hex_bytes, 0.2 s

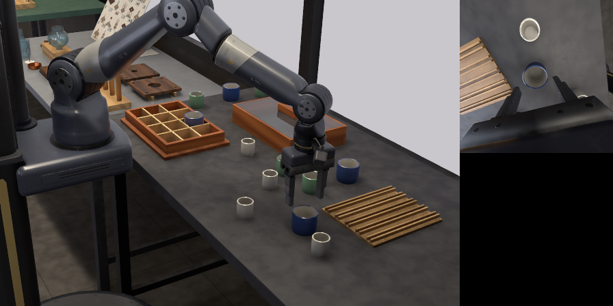R 186 703 1224, 0 100 0, -90 0 -43, 68. Base. Camera 790, 1 44 90, 100 -3 0

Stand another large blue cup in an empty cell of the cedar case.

87D7F58297FD80883C619800800800
